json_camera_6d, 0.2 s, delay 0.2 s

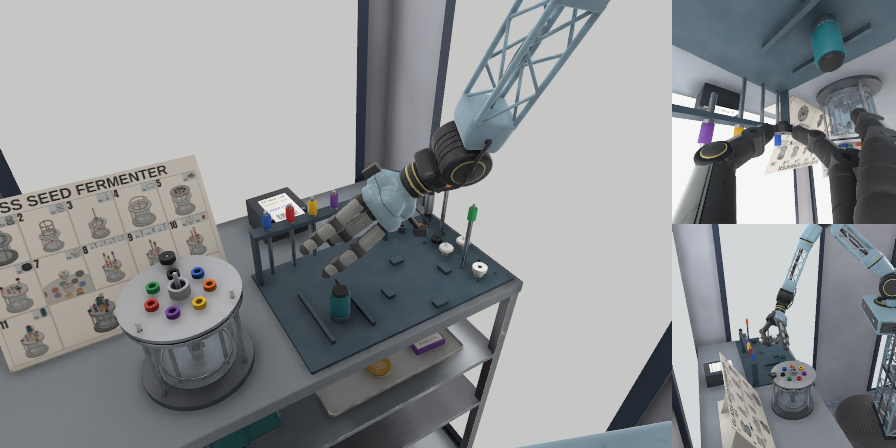R -3 10 879, -74 45 50, -26 51 -82, 22, tips 0 -25 176, 30 95 176, 0 20 178, -30 105 172. Camera 690, -1 -82 -58
{"arm": {"position": [-0.003, 0.010, 0.879], "rotation": [0.623, 0.738, 0.260, -0.255, 0.506, -0.824], "gripper": 0.022, "thumb": [0.000, -0.025, 0.176], "index": [0.030, 0.095, 0.176], "middle": [0.000, 0.020, 0.178], "ring": [-0.030, 0.105, 0.172]}}

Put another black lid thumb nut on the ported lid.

{"arm": {"position": [-0.067, 0.027, 0.801], "rotation": [0.655, 0.669, 0.352, -0.067, 0.515, -0.855], "gripper": 0.007, "thumb": [0.000, -0.018, 0.174], "index": [0.030, 0.094, 0.177], "middle": [0.000, 0.009, 0.174], "ring": [-0.030, 0.109, 0.169]}}
